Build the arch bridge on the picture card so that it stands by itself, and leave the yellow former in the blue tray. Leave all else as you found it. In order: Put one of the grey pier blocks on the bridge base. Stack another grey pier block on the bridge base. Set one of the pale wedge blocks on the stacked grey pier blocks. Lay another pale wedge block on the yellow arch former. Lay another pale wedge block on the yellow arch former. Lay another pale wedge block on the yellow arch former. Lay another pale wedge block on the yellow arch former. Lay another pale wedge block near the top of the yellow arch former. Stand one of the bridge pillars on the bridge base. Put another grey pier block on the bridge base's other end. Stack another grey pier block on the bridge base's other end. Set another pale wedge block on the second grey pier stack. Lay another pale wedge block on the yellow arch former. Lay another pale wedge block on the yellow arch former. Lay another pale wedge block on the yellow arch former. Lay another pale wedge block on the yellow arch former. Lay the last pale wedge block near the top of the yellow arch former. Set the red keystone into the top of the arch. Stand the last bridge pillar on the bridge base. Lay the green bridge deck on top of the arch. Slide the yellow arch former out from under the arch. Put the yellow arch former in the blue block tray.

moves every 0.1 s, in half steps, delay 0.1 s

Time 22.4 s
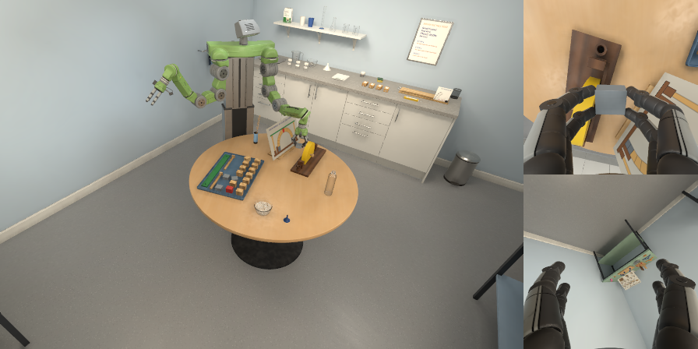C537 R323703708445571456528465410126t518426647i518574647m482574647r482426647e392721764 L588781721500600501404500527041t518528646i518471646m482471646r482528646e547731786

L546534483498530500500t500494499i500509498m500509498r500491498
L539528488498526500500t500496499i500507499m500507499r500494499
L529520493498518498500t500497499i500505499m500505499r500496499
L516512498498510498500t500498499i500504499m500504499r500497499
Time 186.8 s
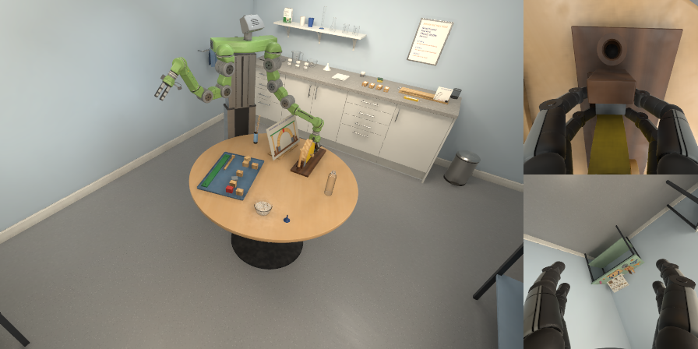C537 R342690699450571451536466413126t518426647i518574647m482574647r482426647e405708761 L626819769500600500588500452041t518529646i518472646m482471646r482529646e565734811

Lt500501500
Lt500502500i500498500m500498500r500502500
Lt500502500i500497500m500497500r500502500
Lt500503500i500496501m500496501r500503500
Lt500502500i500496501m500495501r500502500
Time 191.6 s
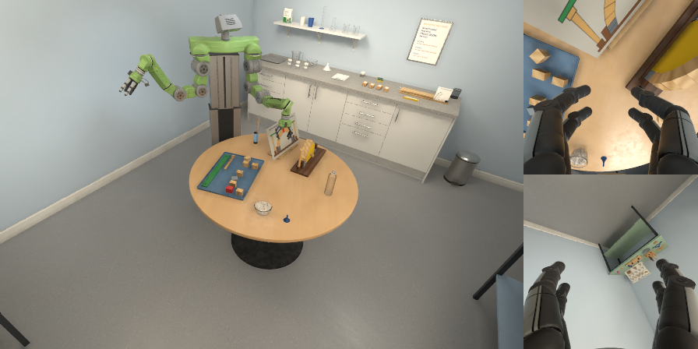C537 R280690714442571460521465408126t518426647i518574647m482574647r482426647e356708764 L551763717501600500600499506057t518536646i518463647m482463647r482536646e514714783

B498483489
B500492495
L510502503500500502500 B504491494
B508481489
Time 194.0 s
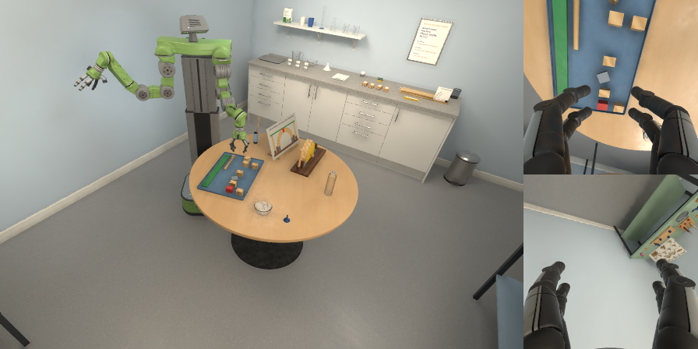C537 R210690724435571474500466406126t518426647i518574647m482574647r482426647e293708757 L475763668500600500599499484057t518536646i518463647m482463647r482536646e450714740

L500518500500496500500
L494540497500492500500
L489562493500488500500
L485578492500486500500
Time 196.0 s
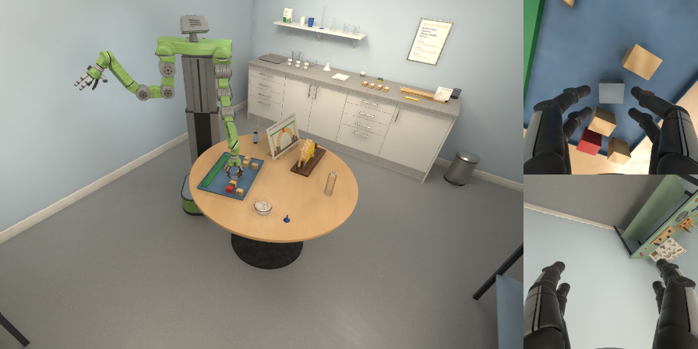C537 R211690725435571474500466406126t518426647i518574647m482574647r482426647e293708757 L467816662500600500599500516057t518536646i518463647m482463647r482536646e449729733

L502530502498498500500
L502526502
L502514502
hold
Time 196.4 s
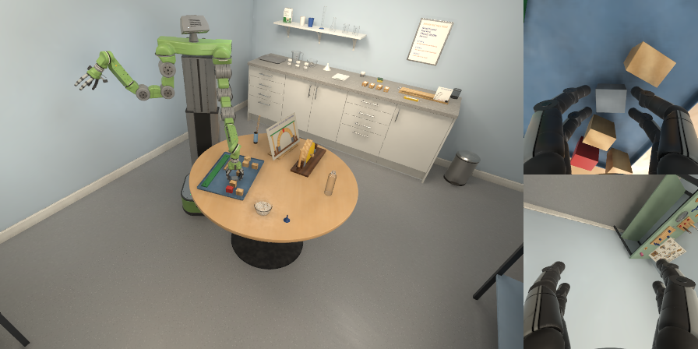C537 R211690724435571474500466406126t518426647i518574647m482574647r482426647e293708757 L467822662500600500599500517057t518536646i518463647m482463647r482536646e449729731

hold
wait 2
L500500502
L500502502502502500500t500497500i500503500m500503500r500497500
Lt500495500i500505500m500505500r500495500
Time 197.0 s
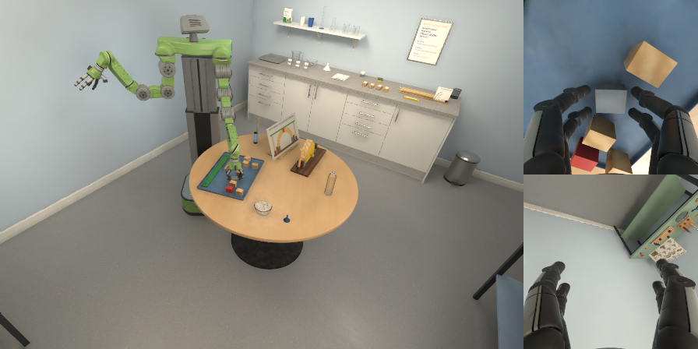C537 R211690724435571474500466406126t518426647i518574647m482574647r482426647e293708757 L467822662500600500599500517057t518536646i518463647m482463647r482536646e449729731

L502502502i500505500m500505500
Lt500495500i500505500m500505500r500495500
Li500506499m500506499r500495499
Lt500486496i500521494m500521494r500480494
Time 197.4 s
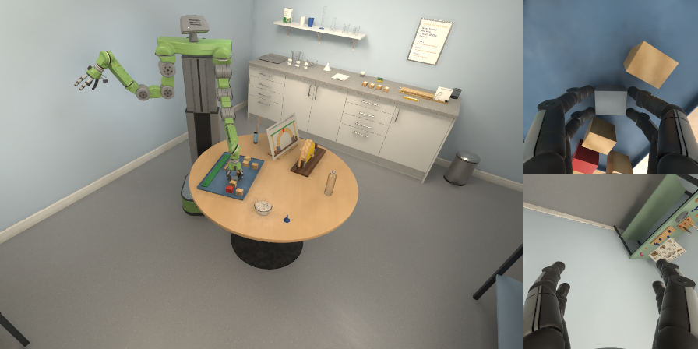C537 R211690724435571474500466406126t518426647i518574647m482574647r482426647e293708757 L467823662500600500599500516045t518530646i518469647m482469647r482531647e449729730

Lt500497499i500505499m500505499r500495499
L500496500t500491498i500513497m500512497r500487497
L500478500t500487497i500519495m500518495r500481495
L502458502i500518495m500518495r500482495
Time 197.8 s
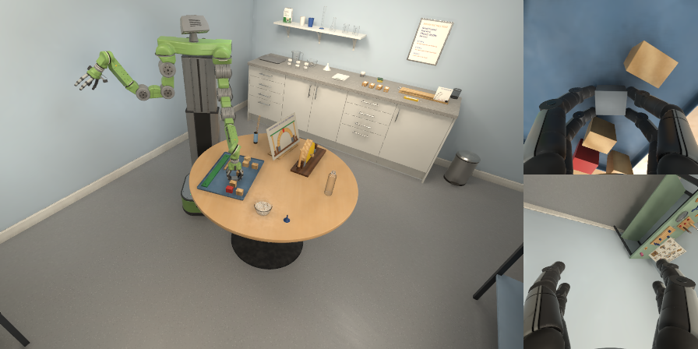C537 R211690724435571474500466406126t518426647i518574647m482574647r482426647e293708757 L467822662500600500599500516040t518528646i518472646m482472646r482528646e449729730

L502436502t500490497i500516496m500516496r500485496
L502418502t500492498i500512497m500512497r500488497
L502404502t500495499i500509498m500509498r500491498
L502402502t500496499i500507499m500507499r500493499
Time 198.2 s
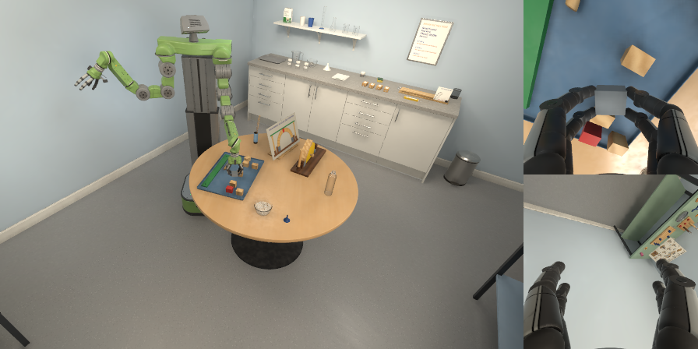C537 R211690725435571474500466406126t518426647i518574647m482574647r482426647e293708757 L467808662500600500599500516040t518528646i518472646m482472646r482528646e448728734

L502416500i500506499m500506499r500494499
L502440500t500496499
L502468502m500506499r500494499
hold
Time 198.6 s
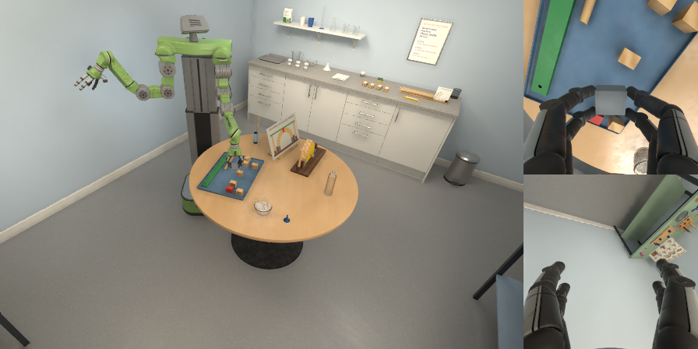C537 R211690725435571474500466406126t518426647i518574647m482574647r482426647e293708757 L467792662500600500599500516041t518529646i518471646m482471646r482528646e448723737

hold
hold
hold
B498504501
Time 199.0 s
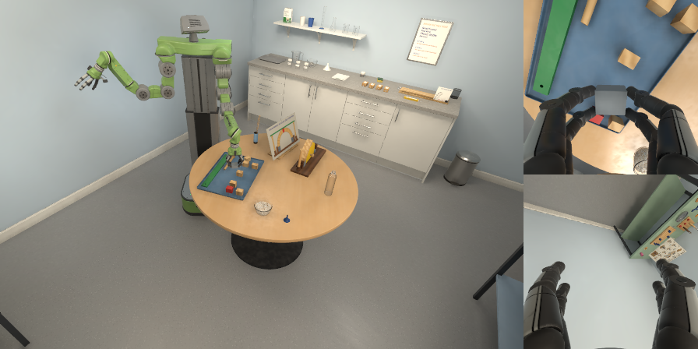C537 R211690724435571474500466406126t518426647i518574647m482574647r482426647e293708757 L467792662500600500599500516041t518529646i518471646m482471646r482529646e448723736

B494512503
B489522505
B484531507
B480539509
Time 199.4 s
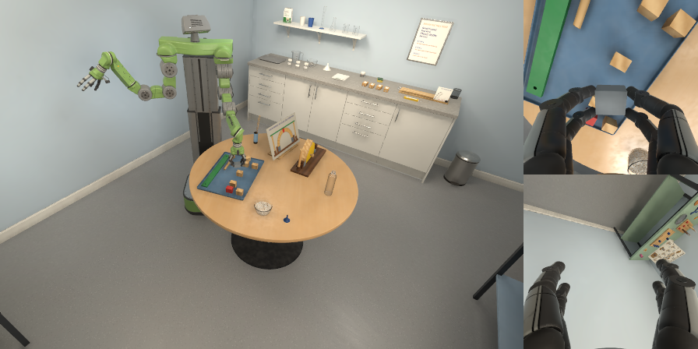C537 R216691725435571473501466406126t518426647i518574647m482574647r482426647e298708759 L474792666500600501599500517041t518529646i518471646m482471646r482529646e453723739

B476546511
B473552512
B471556513
B469559514
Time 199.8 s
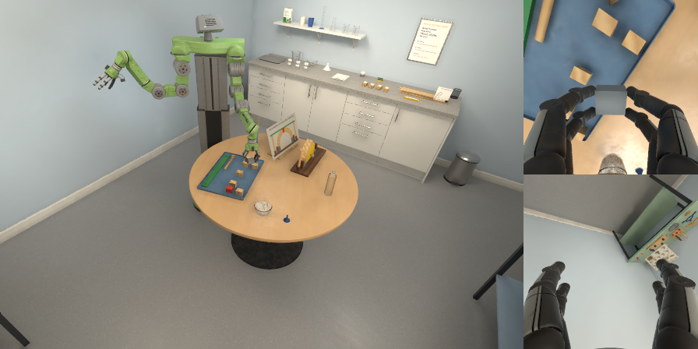C537 R240690732436571471504466406126t518426647i518574647m482574647r482426647e318708767 L499792681500600500598500520041t518529646i518471646m482471646r482529646e473723752

B468561515
B468562515
B469561514
B469559514
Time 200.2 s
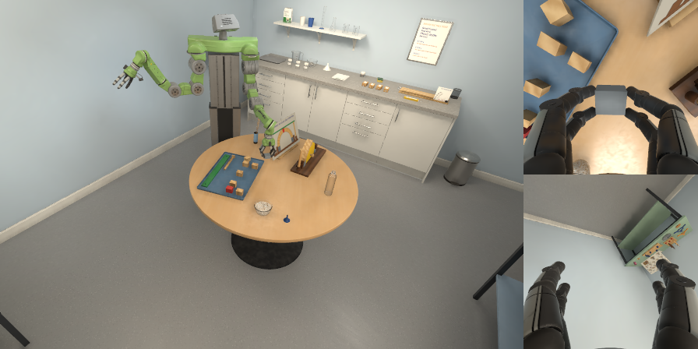C537 R268690740437571468508466406126t518426647i518574647m482574647r482426647e344708778 L529792700500600500597500525041t518529646i518471646m482471646r482529646e500723770

B471555513
B474550512
B477544510
B481537509
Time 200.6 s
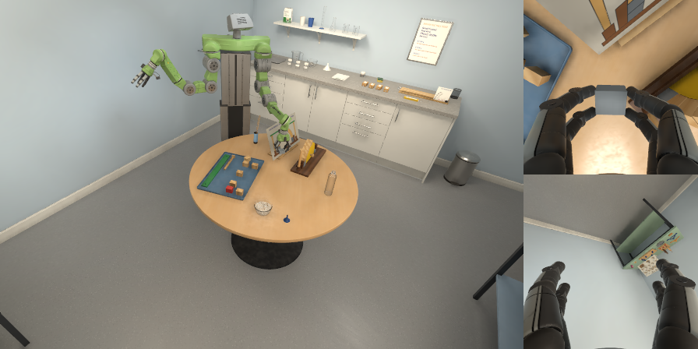C537 R294689749438571466512465407126t518426647i518574647m482574647r482426647e368708790 L556792718499600500596501528041t518529646i518471646m482471646r482529646e524723787

B485530507
B489521505
B494512503
hold
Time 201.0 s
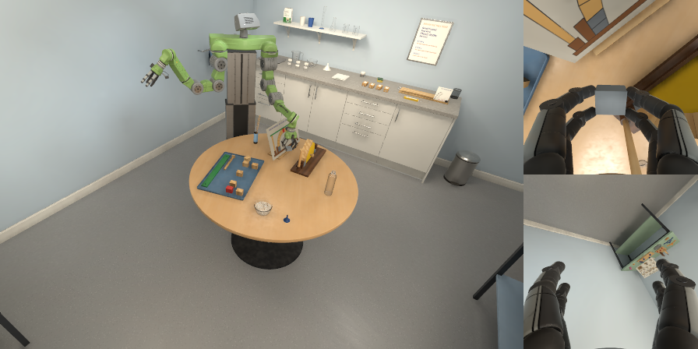C537 R306689753439571465514465407126t518426647i518574647m482574647r482426647e381708796 L569792728499600500595501530041t518529646i518471646m482471646r482529646e538722797

hold
hold
hold
R503496506
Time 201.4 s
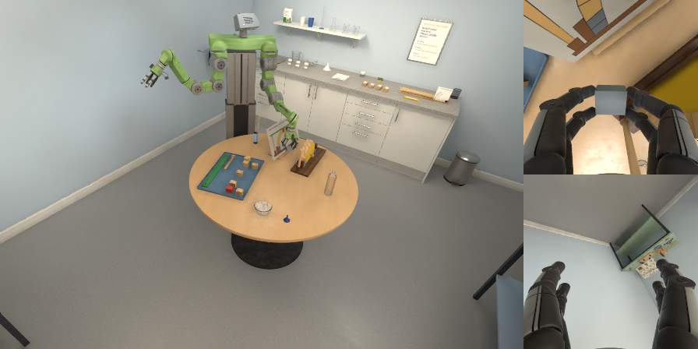C537 R305690752439571465513466407126t518426647i518574647m482574647r482426647e382708797 L568792727500600500595500530041t518529646i518471646m482471646r482529646e539722798

hold
hold
hold
hold
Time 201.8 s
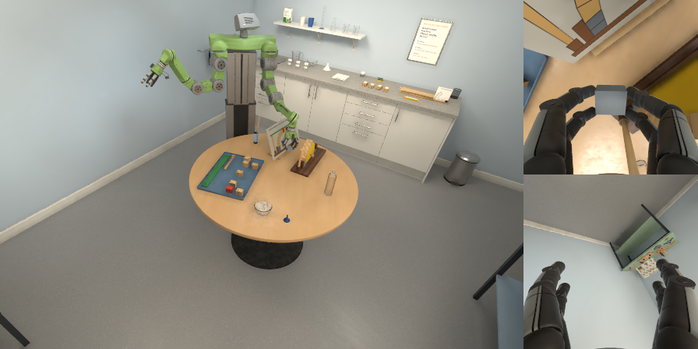C537 R306690753439571465514465407126t518426647i518574647m482574647r482426647e382708797 L569792728500600500595500530041t518529646i518471646m482471646r482529646e538723798

L504476504500502500500
L513450511500504500500
L524424519500508500500
L533412528500514500500
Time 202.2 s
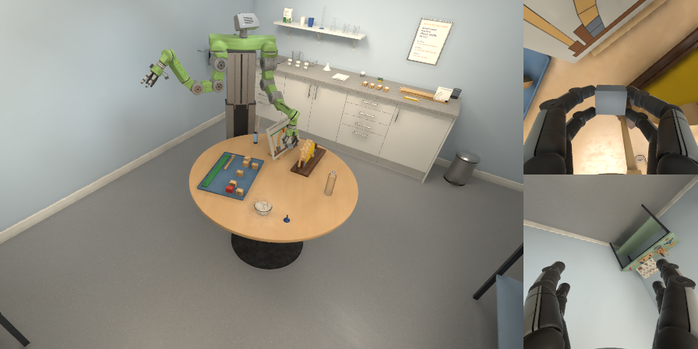C537 R305690752439571465513466407126t518426647i518574647m482574647r482426647e382708797 L570785729500600500596500528041t518529646i518471646m482471646r482529646e539721799

L549412535500520500500
L565426547502526500500
L580454557502530502500
L590478564502534502500
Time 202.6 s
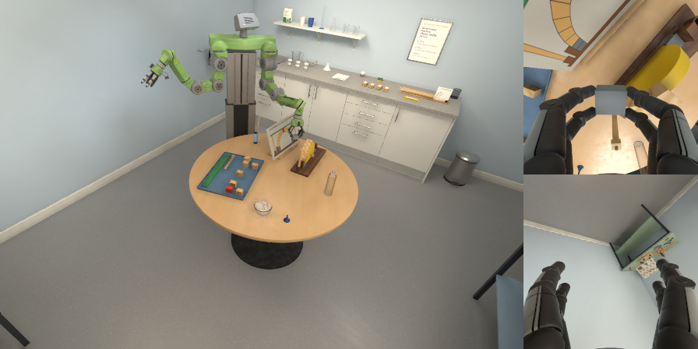C537 R305690753439571465513465407126t518426647i518574647m482574647r482426647e382708797 L581768737500600500599500512041t518529646i518471646m482471646r482529646e541716803

L594494566500538500500
L593498568500538498500
L593498568500538498500
L591502568500536500500
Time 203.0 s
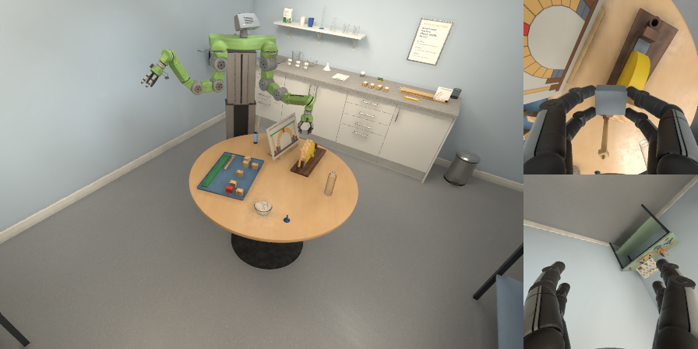C537 R306690753439571465514466407126t518426647i518574647m482574647r482426647e382708797 L601767751500600500599500485041t518529646i518471646m482471646r482529646e548716807

L588520564500534500500
L578544559500532498500
L561570547500526498500
L545590533500518498500
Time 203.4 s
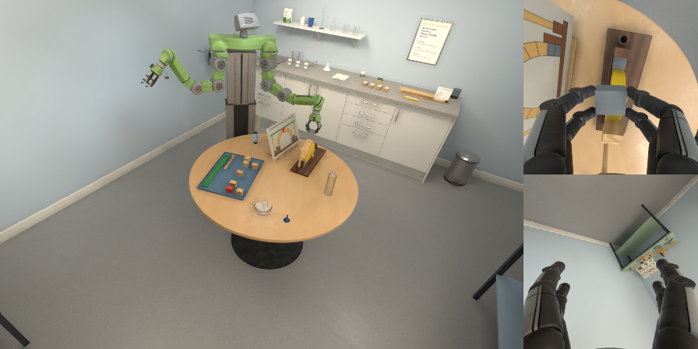C537 R306690753439571465514465407126t518426647i518574647m482574647r482426647e382708797 L618773764499600500592501461041t518529646i518471646m482471646r482529646e557719810

L530600523500512498500
L520598516500508496500
L511580511498506496500
L507558509
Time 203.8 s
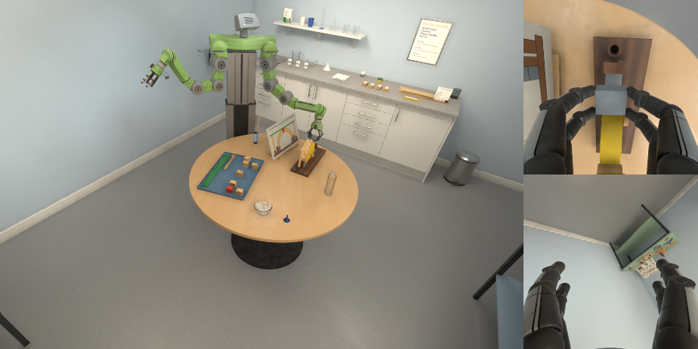C537 R306690753439571465514466407126t518426647i518574647m482574647r482426647e382708797 L624793768499600501588501453041t518529646i518471646m482471646r482529646e561725811

L504530504
L500510502500500498500
hold
hold
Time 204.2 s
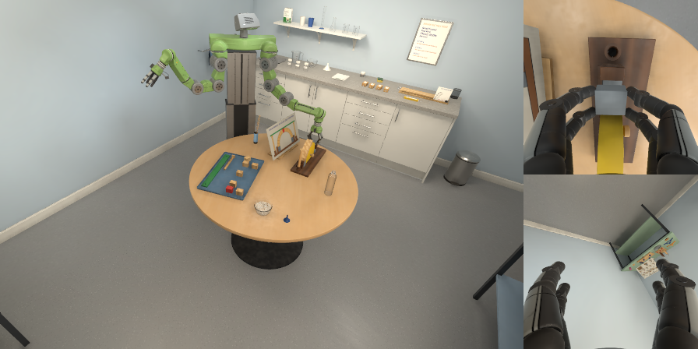C537 R306690753439571465514466407126t518426647i518574647m482574647r482426647e382708797 L625799769500600500588500452041t518529646i518471646m482471646r482529646e562727811

hold
hold
L502512498498500498500
L502524498498500496500
L500530500500500496500r500493498
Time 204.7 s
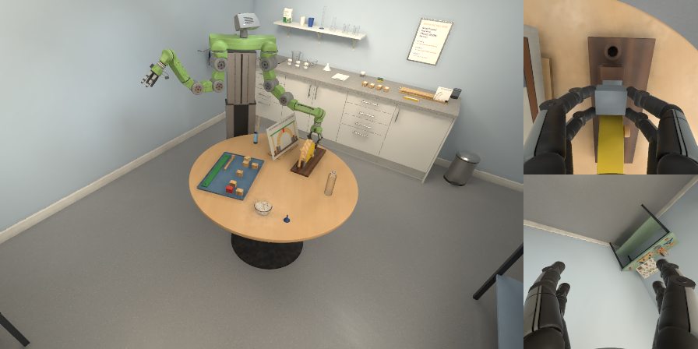C537 R306690753439571465514466407126t518426647i518574647m482574647r482426647e382708797 L625800769500600500588499452041t518529646i518471646m482471646r482529646e561728811

L500526500
L500526502
L502526502
L502528504t500495499i500507498m500508498r500492498
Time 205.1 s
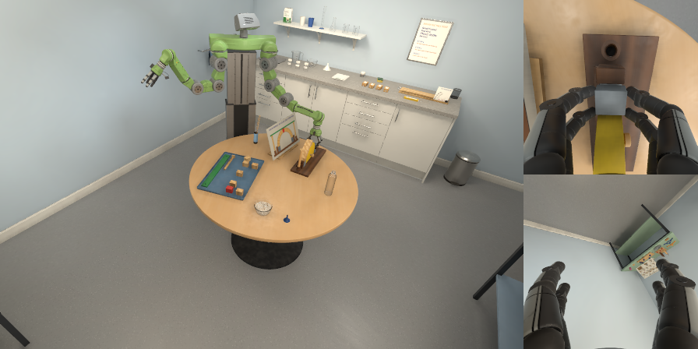C537 R306690753439571465514466407126t518426647i518574647m482574647r482426647e382708797 L626806768502600500588498452041t518529646i518471646m482471646r482528646e562729811

L500526504
L500522502
L500516502
L500508502i500508498
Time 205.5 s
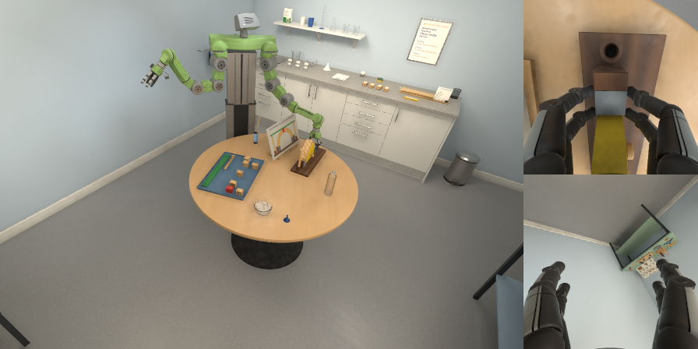C537 R306690753439571465514466407126t518426647i518574647m482574647r482426647e382708797 L626812769502600500588498452041t518528646i518471646m482471646r482528646e563730810

hold
Lm500508498r500491498
Lt500494499
Lt500496499i500506499m500506499r500493499
Lt500499500i500502500m500502500r500498500
L500500502t500501500i500499500m500499500r500501500
Lt500501500i500499500m500499500r500501500
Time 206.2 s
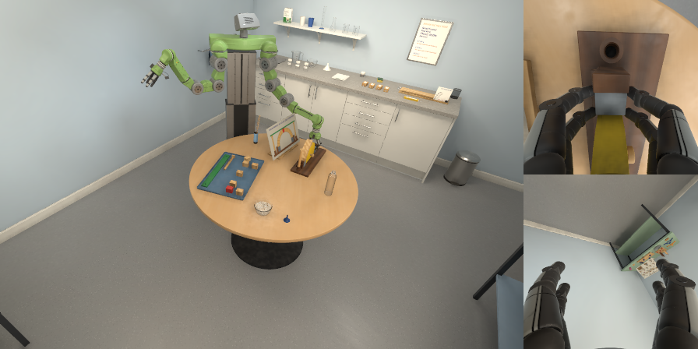C537 R306690753439571465514466407126t518426647i518574647m482574647r482426647e382708797 L626813769502600500588498452041t518529646i518471646m482471646r482529646e563730810

Lt500502500i500498500m500498500r500502500
Lt500503500i500498500m500498500r500502500
Li500497500m500497500r500503500
Lt500502500
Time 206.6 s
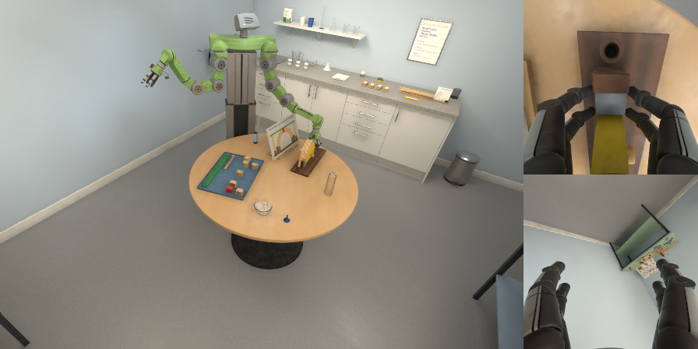C537 R306690753439571465514466407126t518426647i518574647m482574647r482426647e382708797 L626813769502600500588498452047t518532646i518469646m482469646r482531646e563730810

Lt500502500m500498500r500502500
hold
Li500499500m500499500
hold
Lr500501500
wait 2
L500480502t500503500i500497500m500497500r500503500
L500458502
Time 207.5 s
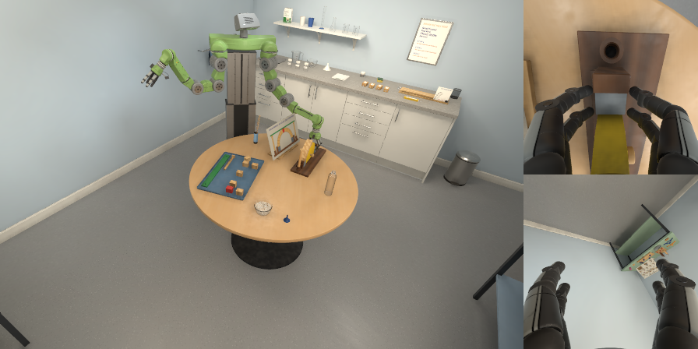C537 R306690753439571465514466407126t518426647i518574647m482574647r482426647e382708797 L626813769502600500588498452051t518534646i518466646m482466646r482534646e563730810

L500438500
L496424502500498500500
L482414496502496500500
L465414488506492499500
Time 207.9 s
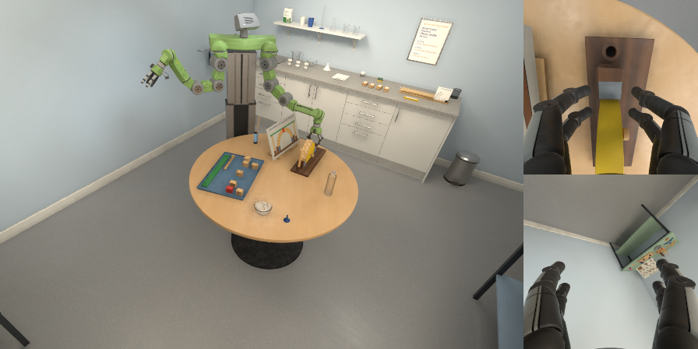C537 R306690753439571465514466407126t518426647i518574647m482574647r482426647e382708797 L625799768503600500588497453057t518537646i518464646m482464646r482536646e560729812

L446416480510488499500
L430418475512486499500
L423420472512484497500
L421422471512484497500
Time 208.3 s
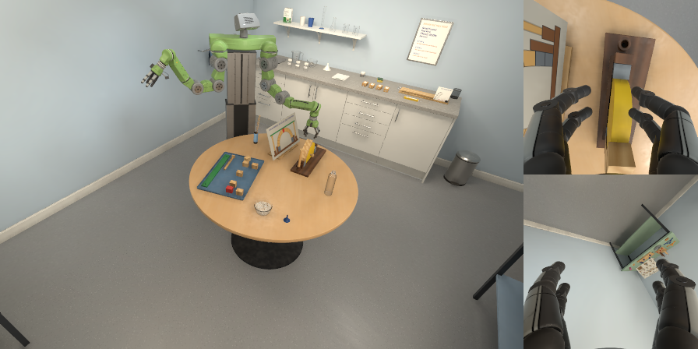C537 R306690753439571465514466407126t518426647i518574647m482574647r482426647e382708797 L613781764505600507592498461057t518537646i518464646m482464646r482536646e553725811

L424424474512484499500
L432430477512484499500
L448446480510488501500
L463462486508492501500
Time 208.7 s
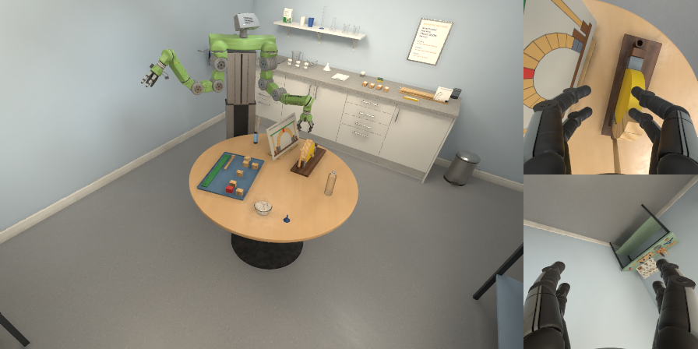C537 R305690753439571465513466407126t518426647i518574647m482574647r482426647e382708797 L598766758507599515596497471057t518537646i518464646m482464646r482536646e546718808

L481482494
L494494499
hold
hold
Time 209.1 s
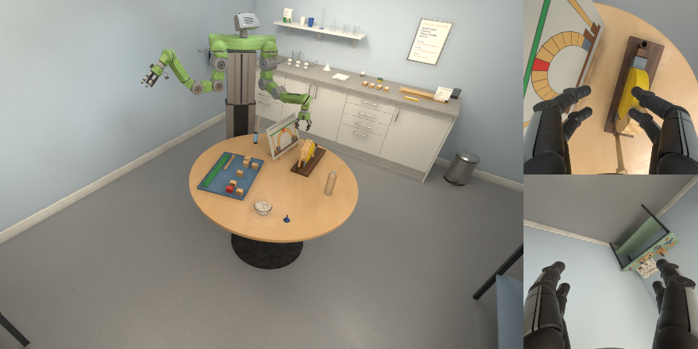C537 R305690752439571465514466407126t518426647i518574647m482574647r482426647e382708797 L594762757506598518596498474057t518537646i518464646m482464646r482536646e545714807

hold
B502496499
L500500502 B506489498
B511480496
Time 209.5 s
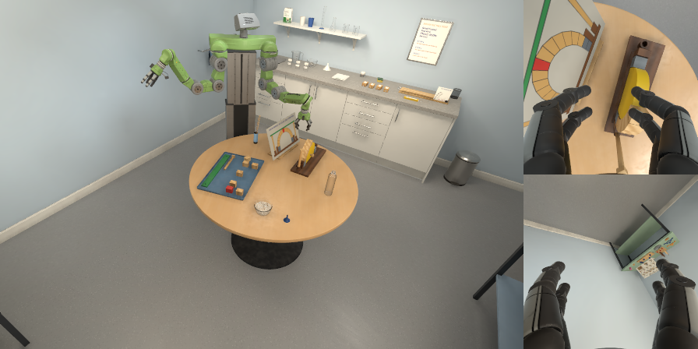C537 R305689753439571465513465407126t518426647i518574647m482574647r482426647e381708797 L594762756506598518596499473057t518537646i518464646m482464646r482536646e545714806

B516472494
B520464493
B523457491
B526452490
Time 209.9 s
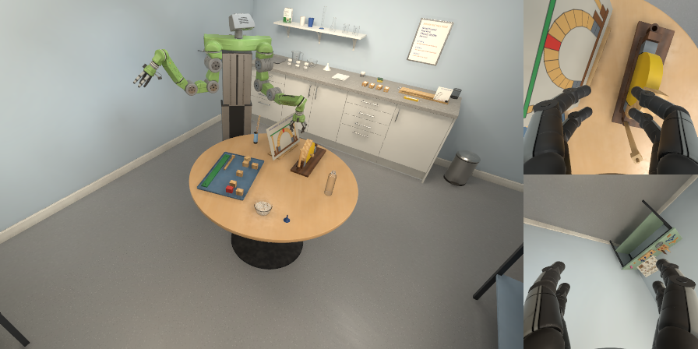C537 R292689746438571466512465407126t518426647i518574647m482574647r482426647e371708790 L581762745506598517596499472057t518537646i518464646m482464646r482536646e534714797

B529447489
B531443488
B532440488
B533438487
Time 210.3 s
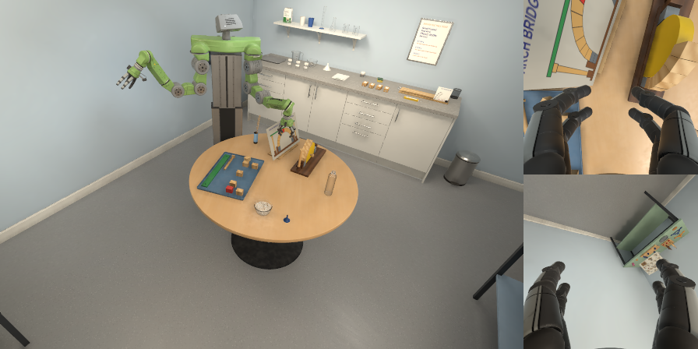C537 R268690736437571468509466407126t518426647i518574647m482574647r482426647e349708778 L556762725507598517595499469057t518537646i518464646m482464646r482536646e512714779

B533438487
R498500504 B533438487
B532440488
B531443488
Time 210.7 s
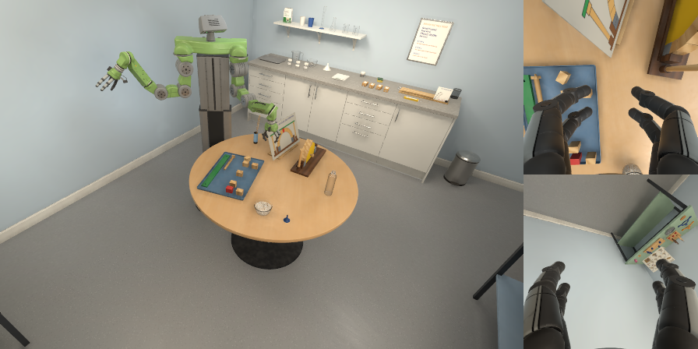C537 R239690725436571471505466406126t518426647i518574647m482574647r482426647e323708764 L527762703508598517594499465057t518537646i518464646m482464646r482536646e486714760

B529447489
B526452490
B522458491
B519465493
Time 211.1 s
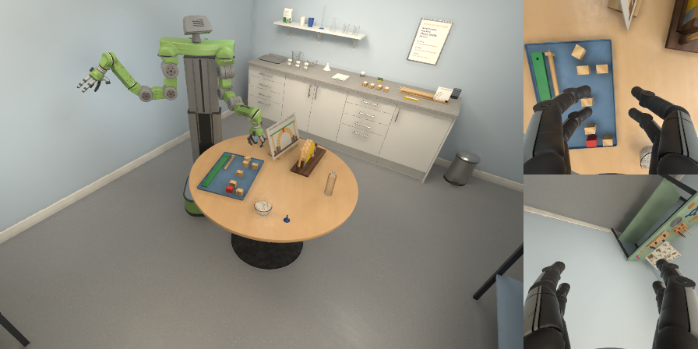C537 R215690717435571473502466406126t518426647i518574647m482574647r482426647e300708753 L503762686509598517592499462057t518537646i518464646m482464646r482536646e463714743

B515472494
B511481496
B506489498
hold
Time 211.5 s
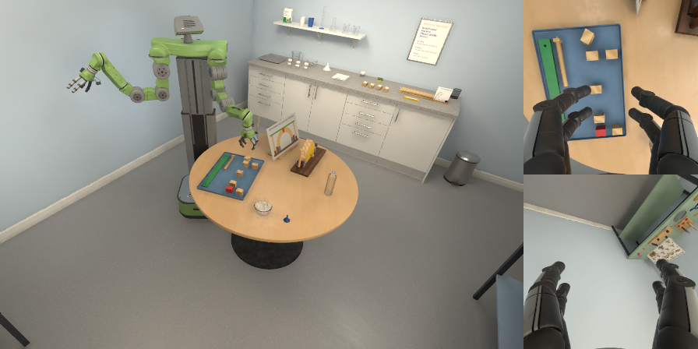C537 R203690714435571474500466406126t518426647i518574647m482574647r482426647e287708748 L490762678509598517592498461057t518537646i518464646m482464646r482536646e450714735

hold
hold
hold
hold
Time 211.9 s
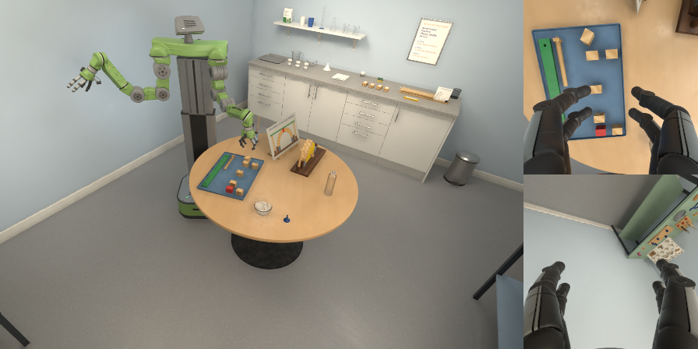C537 R205689714434571473501465406126t518426647i518574647m482574647r482426647e286708747 L491762679508598517592499461057t518537646i518464646m482464646r482536646e449714734

hold
hold
hold
hold
